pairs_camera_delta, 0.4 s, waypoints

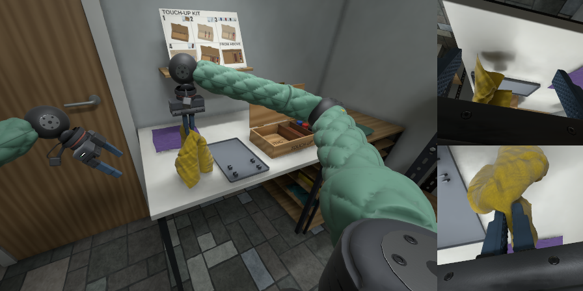R -106 -53 642, 0 84 54, -91 22 -34, 8. L -342 59 598, 52 58 64, -40 -50 77, 110. Base. Head -35 32. Camera 520, 0 -84 -54

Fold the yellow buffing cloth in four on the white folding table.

R: position x=+0 y=-5 z=-2 rotation rx=+0.2 ry=+0.3 rz=+0.0 grip=-4 | L: position x=+3 y=+0 z=+0 rotation rx=+1.4 ry=+1.6 rz=-2.5 | base forward=+0 left=+0 turn_left=+0.0 | head pan=+0.1 tilt=+0.0
